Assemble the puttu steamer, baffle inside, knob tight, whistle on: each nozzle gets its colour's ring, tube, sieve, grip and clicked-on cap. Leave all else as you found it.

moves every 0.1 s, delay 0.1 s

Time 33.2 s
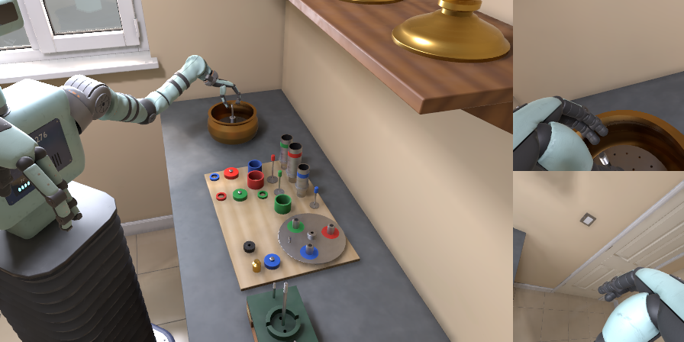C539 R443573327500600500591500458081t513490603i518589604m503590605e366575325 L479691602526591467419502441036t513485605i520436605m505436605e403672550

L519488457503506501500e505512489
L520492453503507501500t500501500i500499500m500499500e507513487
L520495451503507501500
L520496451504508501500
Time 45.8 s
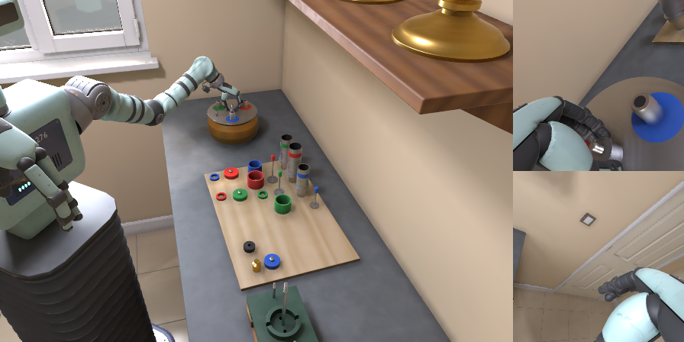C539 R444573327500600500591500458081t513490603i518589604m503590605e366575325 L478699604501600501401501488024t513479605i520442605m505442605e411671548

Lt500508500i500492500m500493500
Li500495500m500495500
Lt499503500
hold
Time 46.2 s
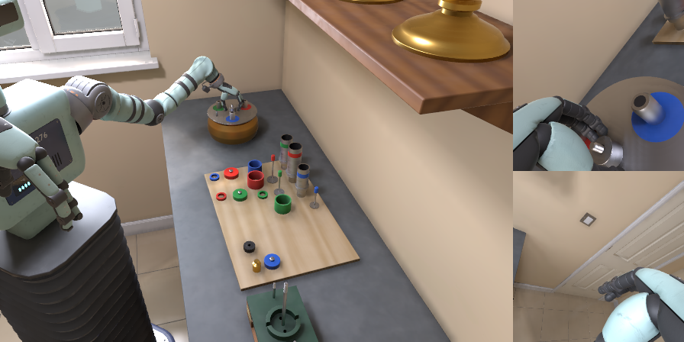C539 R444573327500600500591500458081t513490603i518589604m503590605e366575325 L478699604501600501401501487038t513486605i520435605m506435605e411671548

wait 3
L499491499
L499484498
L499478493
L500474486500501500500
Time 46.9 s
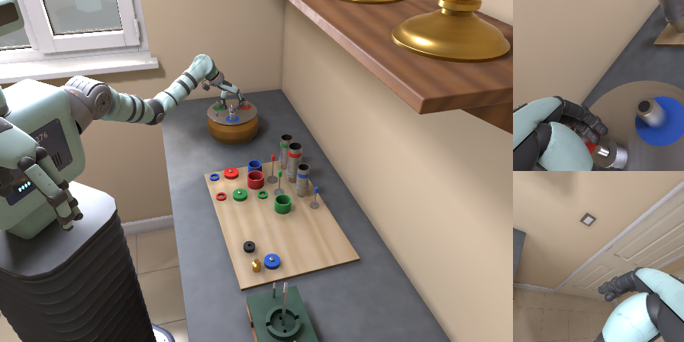C539 R444573327500600500591500458081t513490603i518589604m503590605e366575326 L478696604501600501401501488038t513486605i520435605m506435605e411671548

L502479471500502500500e501510492
L504488457499503500500
L505494449499504500500
L505498447499505500500t500502500i500498500m500498500
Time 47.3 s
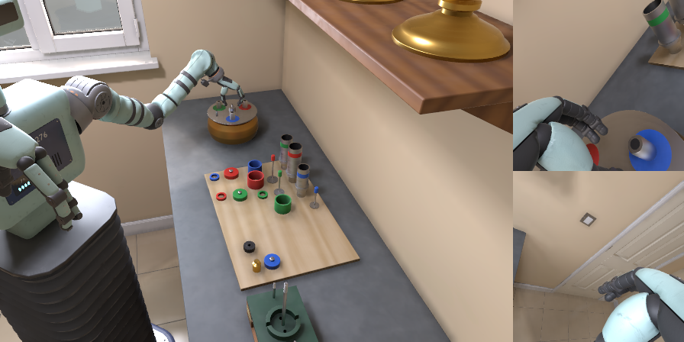C539 R443573327500600500591500458081t513490603i518589604m503590605e366575325 L479688592501600501401501490038t513486605i520435605m506435605e410675545

L506501446499505500500t500503500i500497500m500497500e497520481
L506502446499504500500e498519480
L505503447499504500500e498517481
L505504447499505500500e498515481
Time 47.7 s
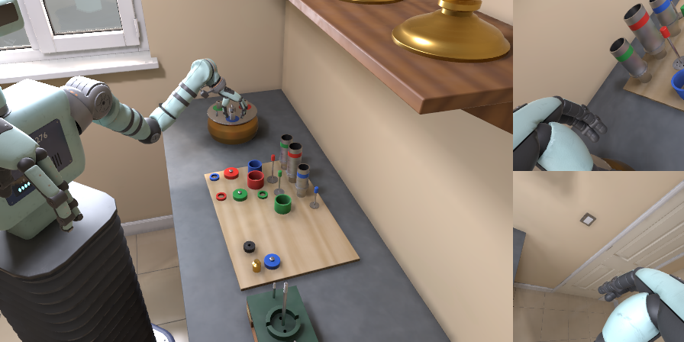C539 R444573327500600500591500458081t513490603i518589604m503590605e366575326 L482688569501600502400501496043t512489605i520433605m506433605e408684536

L505505447499505500500e499513480
L505505447499504500500e500512479
L505506447499504500500e502512478
L506506447499505500500e503511478
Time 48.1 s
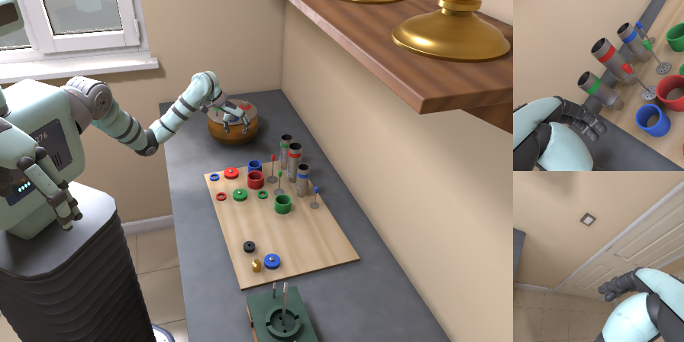C539 R444573327500600500591500458081t513490603i518589604m503590605e366575326 L485690546501600502400501502044t512489605i520433605m506432605e407690527

L506506447499505500500e503510477
L505507448499504500500e503509476
L505508449499504500500e504509475
L505507449499504500500e504507474
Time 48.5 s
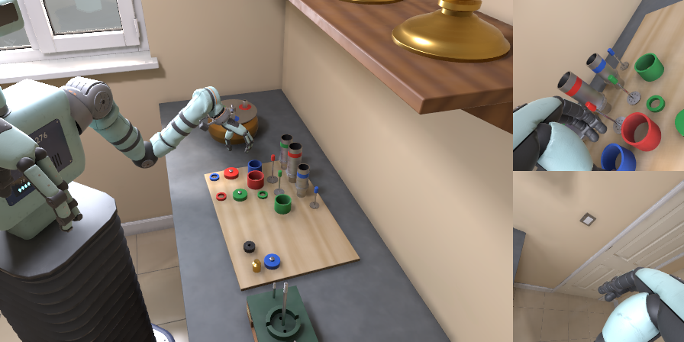C539 R444573327500600500591500458081t513490603i518589604m503590605e366575326 L488694522501600501400501509044t512489605i520433605m506432605e408695517

L505508448499504500500e504506474
L506508448499504500500e504505474
L505509449499504500500
L505508450499504500500e504501485
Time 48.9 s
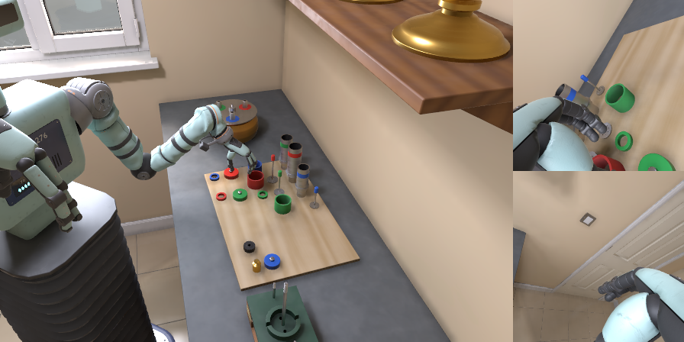C539 R443573327500600500591500458081t513490603i518589604m503590605e366575326 L491698499501600501401500515044t512489605i520433605m506432605e410698505

L505509450500504500500e505499493
L505509449500505500500e507499491
L505510450499504500500e510497494
L506511450499504500500e511497492
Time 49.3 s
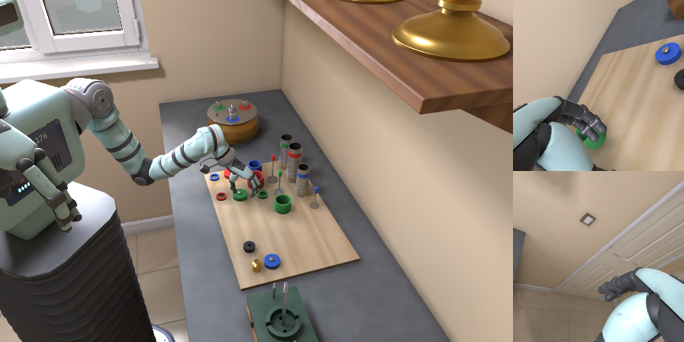C539 R443573327500600500591500458081t513490603i518589604m503590605e366575326 L493703476500600501402500521044t512489605i520433605m506432605e412699499

L506511452499504500500
L505511454499504500500e512497488
L504511459499504500500e514495496
L503510467e512496494
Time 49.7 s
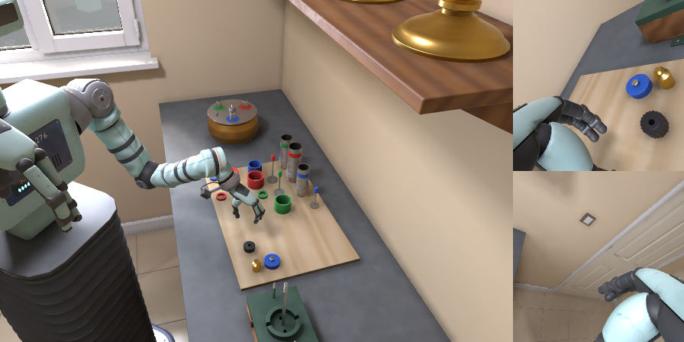C539 R443573327500600500591500458081t513490603i518589604m503590605e366575325 L496708454500600501404500527044t512489605i520433605m506432605e417697494

L502508477499502500500
L501507486
L500503494
hold
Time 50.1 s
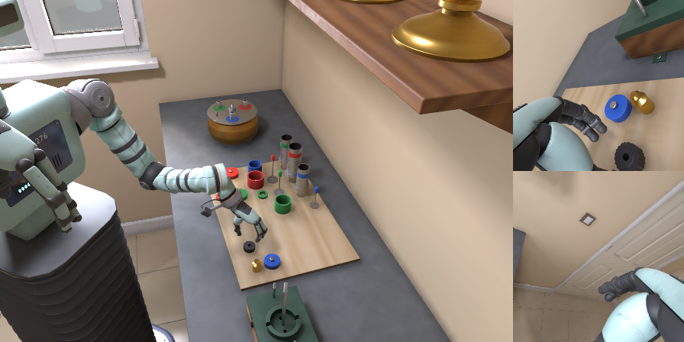C539 R443573326500600500591500458081t513490603i518589604m503590605e366575326 L497713443500600500404500530044t512489605i520433605m506432605e420696492

L499499501
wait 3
L500499501
L500499502
L500499502
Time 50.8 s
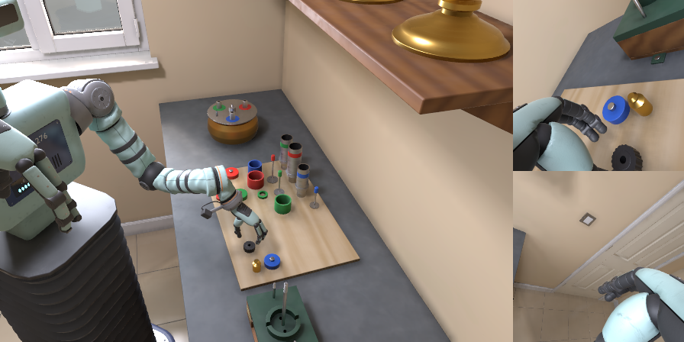C539 R443573327500600500591500458081t513490603i518589604m503590605e366575326 L497713442500600500404500530044t512489605i520433605m506432605e420696491

hold
hold
L499503501
L499509501
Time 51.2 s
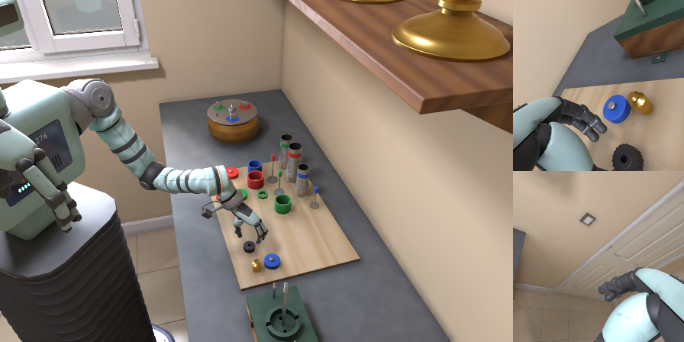C539 R443573327500600500591500458081t513490603i518589604m503590605e366575326 L498714443500600500404500530044t512489605i520433605m506432605e421696492

L499515501
L499519501t500496500i500503500m500503500
L499517501t500494500i500505500m500505500
L499511501i500505500m500505500
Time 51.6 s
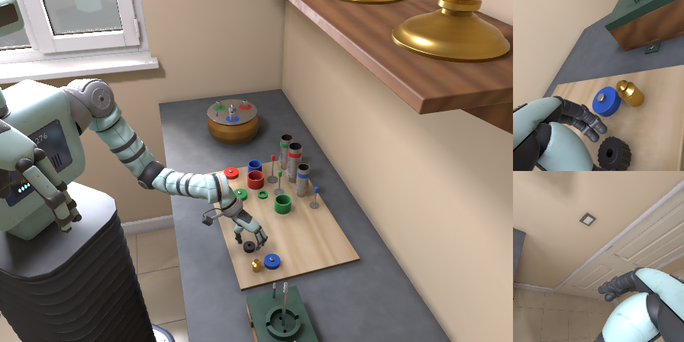C539 R443573327500600500591500458081t513490603i518589604m503590605e366575326 L497721443500600500404500530041t513488605i520434605m506434605e419697493

L499504500t500495500i500505500m500505500
Lt500496500i500505500m500505500
L499499501t500496500i500505500m500505500
Lt500501500i500503500m500505500
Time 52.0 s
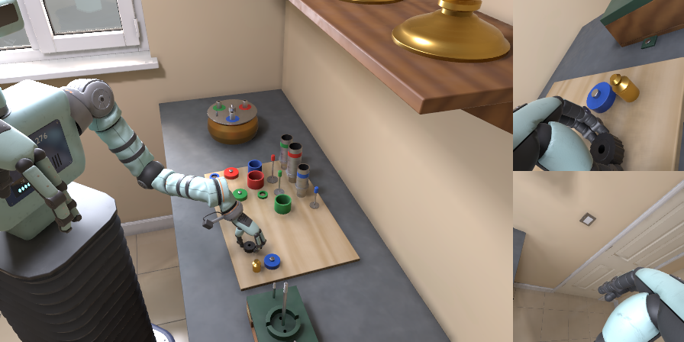C539 R443573327500600500591500458081t513490603i518589604m503590605e366575326 L497724443500600500404500530030t513482605i520440605m506440605e418697494

L500497501t500497499m500501499
L500492501t501491498i499503499m500503499
L500487503t501484497i499505499m500504498
L503484515500496500500t501485497i499506498m500506498
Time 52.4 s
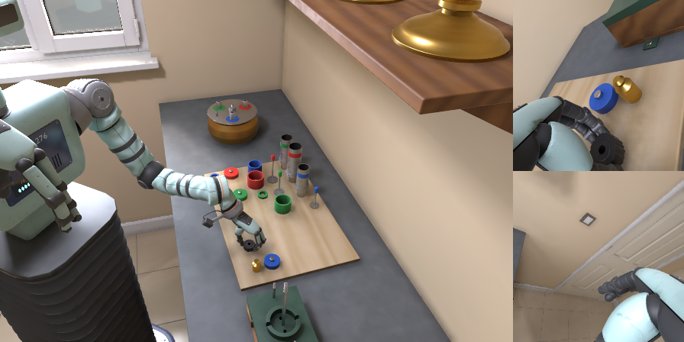C539 R443573327500600500591500458081t513490603i518589604m503590605e366575326 L498722443500600500404500530028t513482604i520441605m506441605e419697494

L507482529500491499500i499508498
L508481540500487500500m499507498
L508481547500485500500
L507483550500485500500
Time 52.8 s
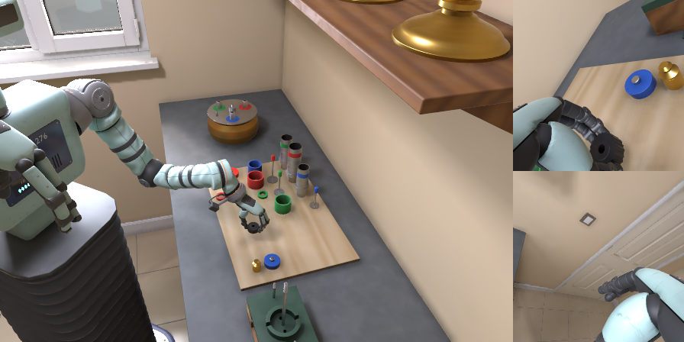C539 R443573327500600500591500458081t513490603i518589604m503590605e366575326 L501714457500600500401500515027t513481604i520441605m505441605e419697496

L506484551501484500500
L505483551501484500500e502497512
L504483551500484500500e502496513
L502484551500483500500
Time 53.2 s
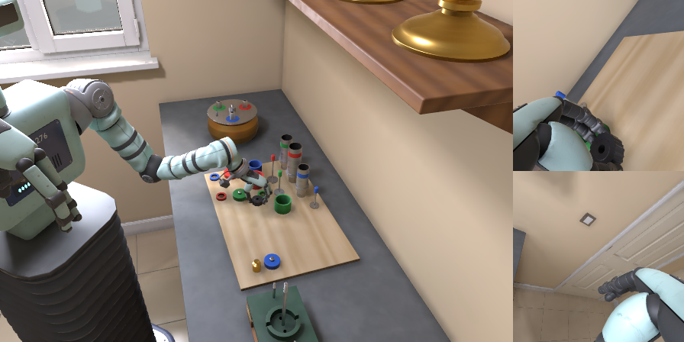C539 R443573327500600500591500458081t513490603i518589604m503590605e366575326 L504707479500600499400500491027t513481604i520441605m505442605e418696501

L501485551501483500500
L500486551501484500500
L498486551501484500500
L497485551501483500500
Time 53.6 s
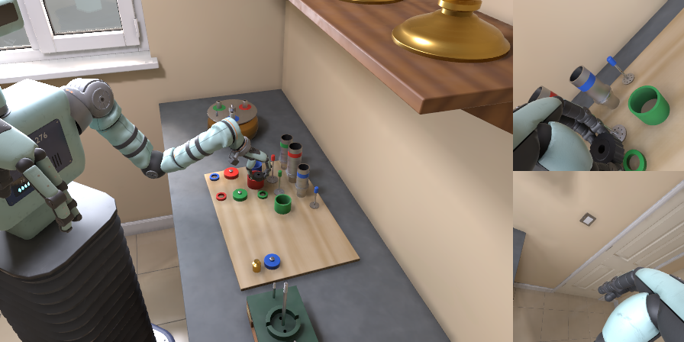C539 R443573327500600500591500458081t513490603i518589604m503590605e365575325 L504701502500600499406500467027t513481604i520441605m505442605e419695505

L496485551501483500500e506495512
L495486551501483500500e506494514
L494487551501483500500
L492486551501484500500
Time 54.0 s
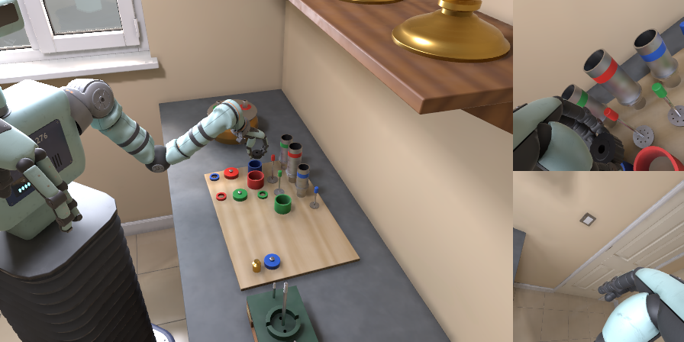C539 R443573327500600500591500458081t513490603i518589604m503590605e366575326 L503696524500600500417500444027t513481604i520441605m505442605e421693510

L491487551500484500500
L490487551501483500500
L489488550501483500500e505490517
L488488550501483500500e504489519
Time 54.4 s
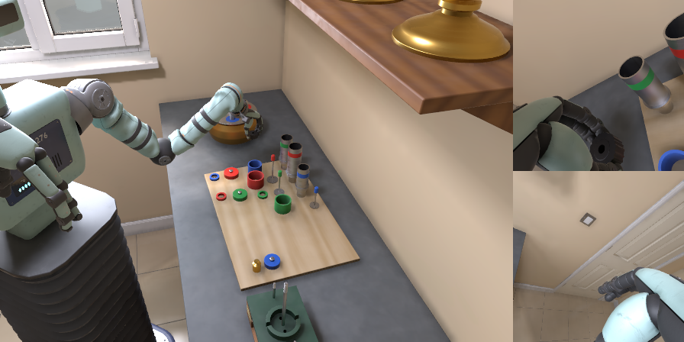C539 R443573327500600500591500458081t513490603i518589604m503590605e366575326 L499691547500600500434500425027t513481604i520441605m505442605e424689515

L486488551501483500500e504488519
L485489550501483500500e503488519
L484490549501483500500
L482491549501484500500
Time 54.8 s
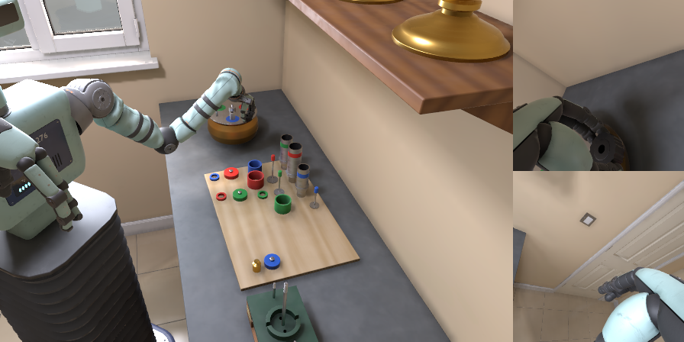C539 R444573327500600500591500458081t513490603i518589604m503590605e366575326 L493687570500600500456500410027t513481604i520441605m505442605e426684524

L481492549501484500500
L479493548501483500500
L478496547501484500500
L479500542501486500500e492486521
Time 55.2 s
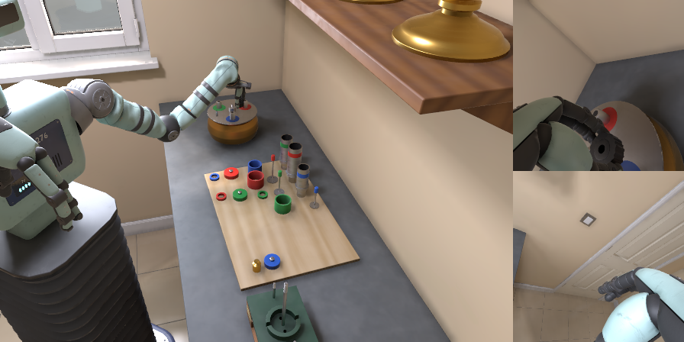C539 R444573327500600500591500458081t513490603i518589604m503590605e366575326 L485684591500600499479499402027t513481604i520441605m505442605e426678532

L481504534501488500500
L486507522501492500500
L492507511501496500500
L496504504t500486497m501506498
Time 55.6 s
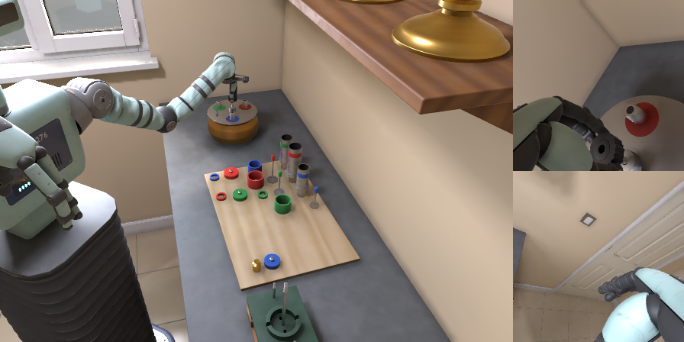C539 R443573327500600500591500458081t513490603i518589604m503590605e366575325 L479687604500600500494500400027t513481604i520441605m505442605e423673539

hold
hold
hold
hold
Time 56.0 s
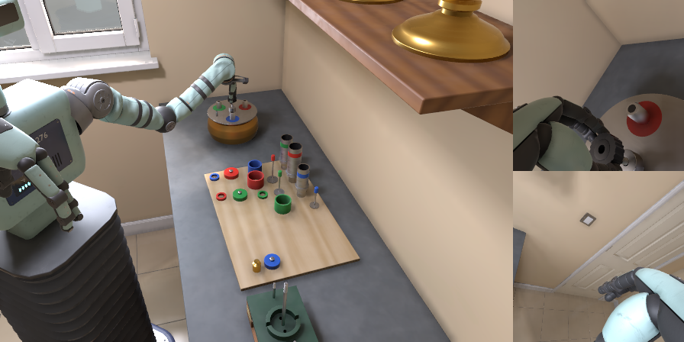C539 R444573327500600500591500458081t513490603i518589604m503590605e366575326 L478688605499600500495500400027t512481604i520441605m506441605e423673540

hold
L498498499
L498498498
hold
hold
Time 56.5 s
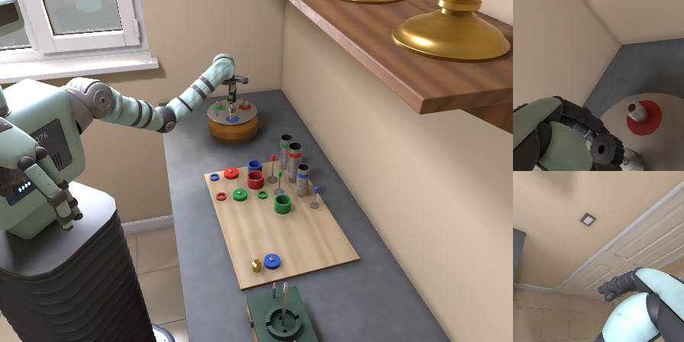C539 R444573327500600500591500458081t513490603i518589604m503590605e366575326 L478688605499600500495500400027t512481604i520441605m506441605e422673540

hold
L498500499498500498500
L498502499496500497500
L498503499
L498504499
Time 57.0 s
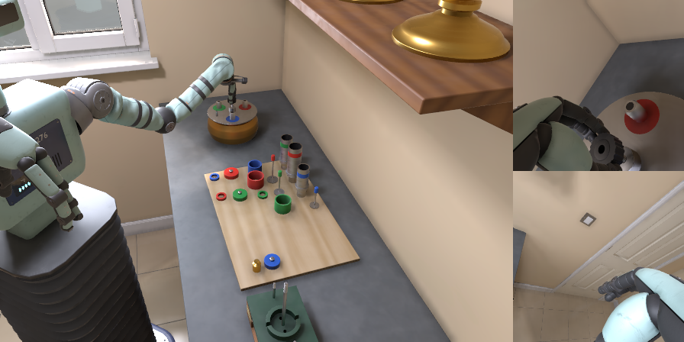C539 R444573327500600500591500458081t513490603i518589604m503590605e366575326 L478689604502600497495497400027t512481604i520441605m506441605e422674539

L499504499t502486497m499506498
L499504500
L499504500
L499501499
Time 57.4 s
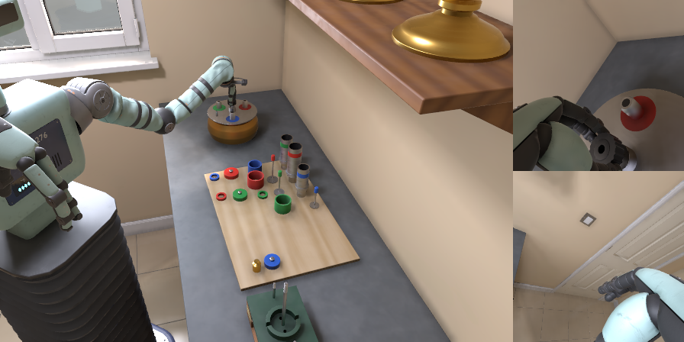C539 R443573327500600500591500458081t513490603i518589604m503590605e366575326 L478692604502600497495497400027t512481604i520441605m505441605e422675539

L498499499
hold
hold
hold
L499499499502517501500t502490498i499506499m500505499
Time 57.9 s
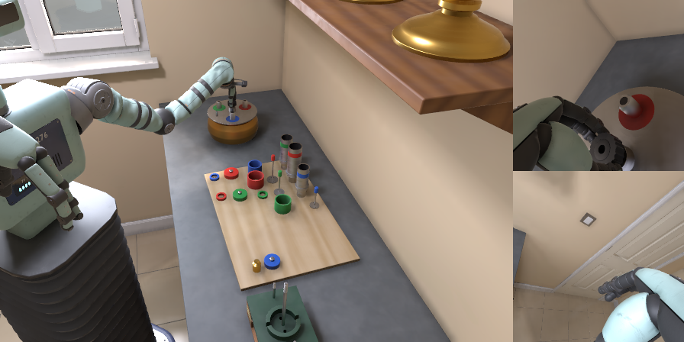C539 R444573327500600500591500458081t513490603i518589604m503590605e366575325 L478692604502600497495497400027t512481604i520441605m505441605e421675539

L499500498504536501500t501496500i500502500m500502500
L498500499502545500500t499500500i501500500m500499500e462500519
L498500499500549500500t499500500i500501500m500501500
L498500499500551500500
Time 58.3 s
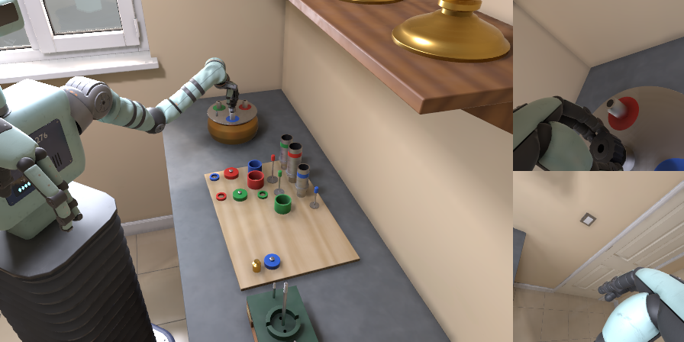C539 R443573327500600500591500458081t513490603i518589604m503590605e366575325 L478693604500600500453500412029t513481605i520440606m505440606e410676544

L499499500499552500500m500502500
L499499499499551500500
L499498499499549499500i500503499m500502499e512476512
L499498499499546499500i500503499
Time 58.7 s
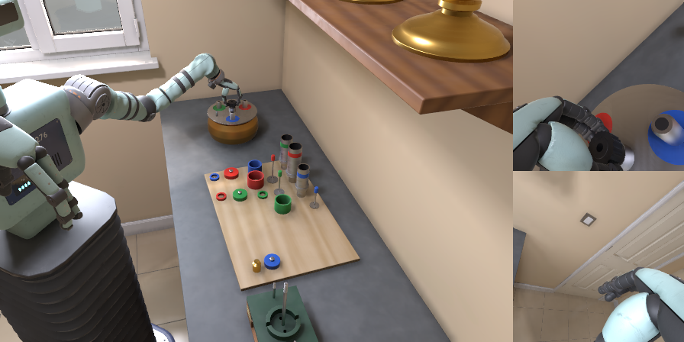C539 R443573327500600500591500458081t513490603i518589604m503590605e366575326 L478693604499600500404499470029t512482605i520439606m505440606e404668552

L499498499500541499500t500502499i500500499m501499499
L498497499500525499500t500504500i499497500m501496500
Lt500505500i499496500m501495500
L498497499500501500500t500503500i500497500m500496500
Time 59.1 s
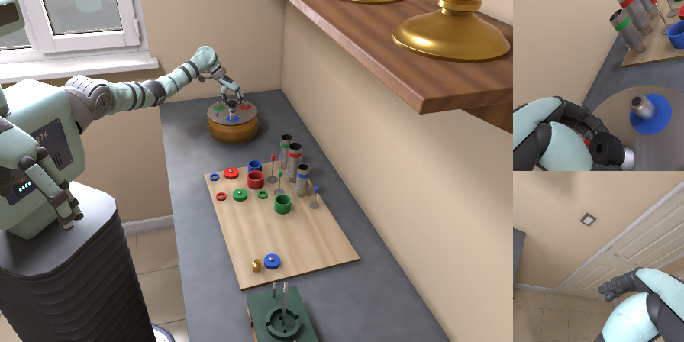C539 R444573327500600500591500458081t513490603i518589604m503590605e366575325 L478693605500600500404500526032t512483604i520439605m505439605e413656556

L498497499500497500500i500499500m500499500
L499497499500481498500t501500500
L498497500500464496500t501499500
L497497499500455495500e472540485
